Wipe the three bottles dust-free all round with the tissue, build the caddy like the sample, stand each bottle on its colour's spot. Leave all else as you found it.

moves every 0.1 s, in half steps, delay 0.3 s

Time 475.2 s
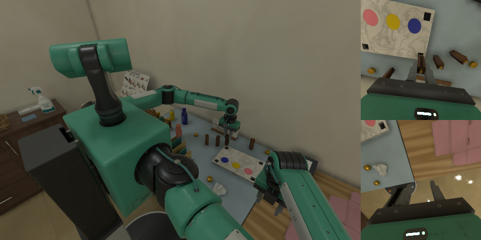C534 R569642321500600500570500428050e552586229 L563666437500600500421500561019e474601466

hold
L500510500500498500500
L501522501
L500524500
L499518499500500500500
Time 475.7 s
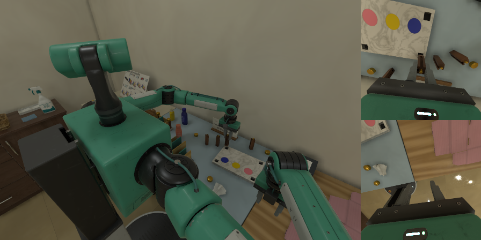C534 R569642321500600500570500428050e552586229 L563666437500600500421500561019e474601466

L497522500
L497530500
L497520500
hold
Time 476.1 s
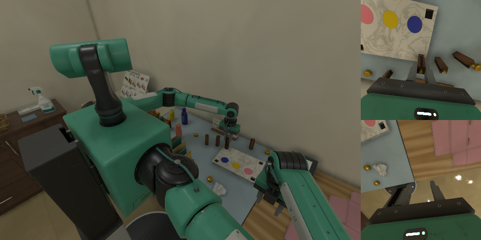C534 R569642321500600500570500428050e552586229 L563672437500600500421500561019e474604464

hold
L497502500500500500519
hold
hold
hold
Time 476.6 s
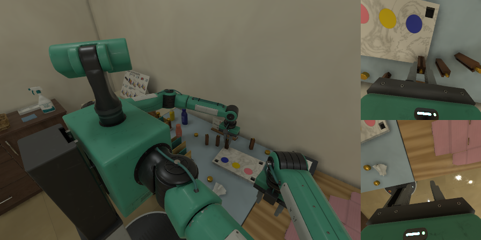C534 R569642321500600500570500428050e552586229 L563675437500600500421500561019e475606464

L494480503
L493440504e498464510
L476424518500496500500
L447442540500492500500
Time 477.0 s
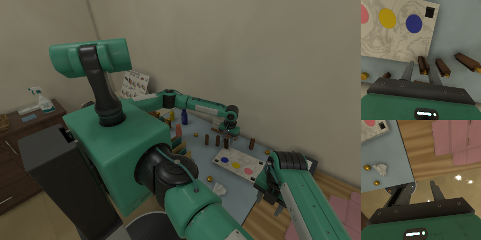C534 R569642321500600500570500428050e552586229 L563676437499600500421499561038e475606464

L437472550499490499500
L450496540
L471510522500496500500
L490510507
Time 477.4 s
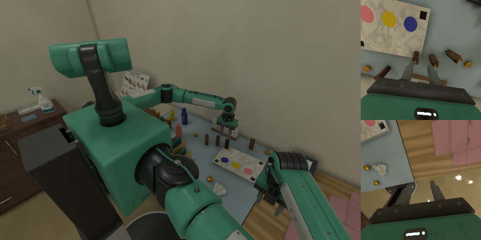C534 R569642321500600500570500428050e552586229 L558663442499600500419499558038e469599470

L497506500
hold
hold
hold
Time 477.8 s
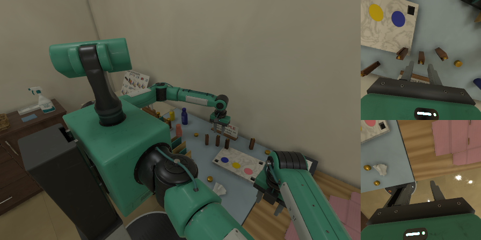C534 R569642321500600500570500428050e552586229 L551664448500600500417500555038e462600476

hold
hold
L497532500500498500500e506512494
L496560501500496500500e504526493
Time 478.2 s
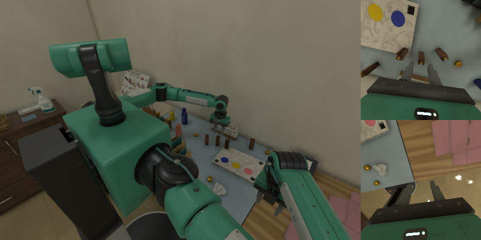C534 R569642321500600500570500428050e552586229 L551665448500600500417500555038e462601476

L496556501500496500500
L496534501501496499500
L497518500
L497506500
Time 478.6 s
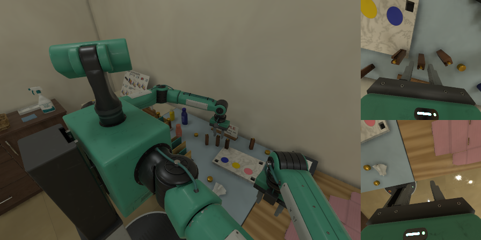C534 R569642321500600500570500428050e552586229 L551673448499600500416500554038e462603475

hold
L497498500500500500462
hold
hold
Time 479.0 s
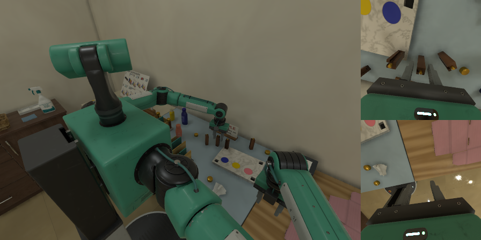C534 R569642321500600500570500428050e552586229 L551677448500600501415500553038e462606475

hold
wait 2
L493474482
L489452460500504500500
L481458435500508500500
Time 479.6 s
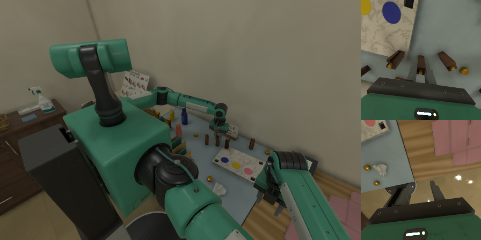C534 R569642321500600500570500428050e552586229 L551677448500600501415500553020e462606475

L477476413500508500500e517486489
L476482406500508500500
L476482409500508500500
L479486418497508500500
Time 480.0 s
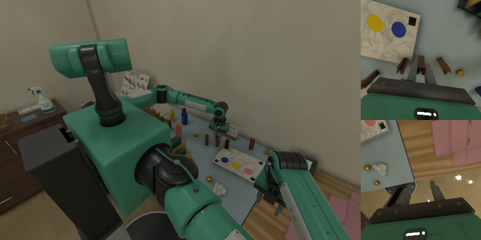C534 R569642321500600500570500428050e552586229 L548670437500600501417500556020e463603475

L481488432499506501500
L485492450500504500500
L491496467500504500500
L495502483
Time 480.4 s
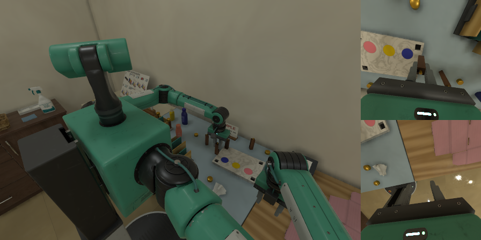C534 R569642321500600500570500428050e552586229 L544666418500600500420500560020e467602472

L497506494
L497506500
hold
hold
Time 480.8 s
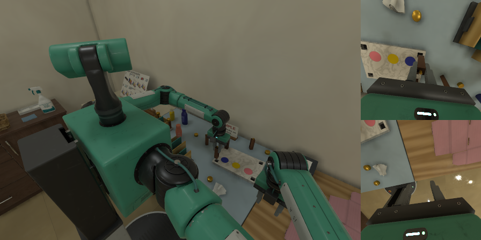C534 R569642321500600500570500428050e552586229 L543666412500600500422499562020e470602469

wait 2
L499506499500498497500
L501512496501496496500
L499516496503496497500
L499516499
